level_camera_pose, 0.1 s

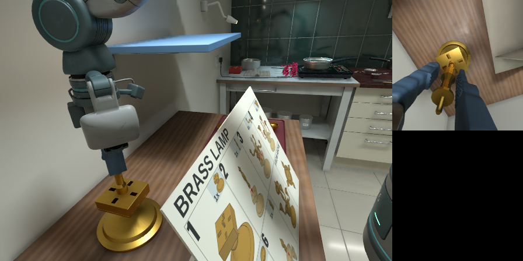R -166 235 328, 0 100 0, 52 0 -86, 39. Base. Camera 412, -2 45 89, 100 5 0
R458559332500600500552500414039 B500500500

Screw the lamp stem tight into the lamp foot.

R460559334500600500586500449039
